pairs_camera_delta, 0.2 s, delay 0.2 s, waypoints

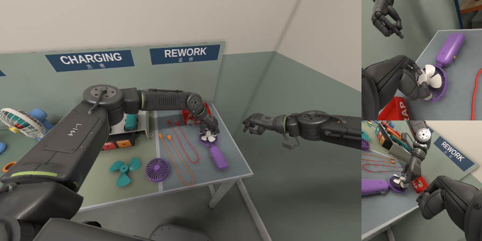R 271 42 537, -23 50 83, -68 -69 23, 0, tips 18 37 68, 15 40 104, 5 36 62, -8 33 56, -19 33 50. L 134 64 613, 0 70 72, -99 -10 10, 11, tips 14 -22 91, 15 -54 92, 5 -38 53, -8 -35 47, -18 -35 43. Base. Camera 529, 0 -70 -71

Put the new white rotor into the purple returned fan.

R: position x=-1 y=+0 z=+0 rotation rx=+0.1 ry=+0.6 rz=+0.2 thumb thumb_x=+0 thumb_y=+0 thumb_z=+0 index index_x=+0 index_y=+1 index_z=+1 middle middle_x=+0 middle_y=+0 middle_z=+0 ring ring_x=+0 ring_y=+0 ring_z=+0 little little_x=+0 little_y=+0 little_z=+0 | L: position x=+5 y=+12 z=+10 rotation rx=+0.0 ry=-0.2 rz=+0.0 grip=-11 thumb thumb_x=+0 thumb_y=-10 thumb_z=-5 index index_x=+2 index_y=+11 index_z=-5 middle middle_x=+0 middle_y=+0 middle_z=+1 ring ring_x=+0 ring_y=+0 ring_z=+0 little little_x=+0 little_y=+0 little_z=+0 | base forward=+0 left=+0 turn_left=+0.0
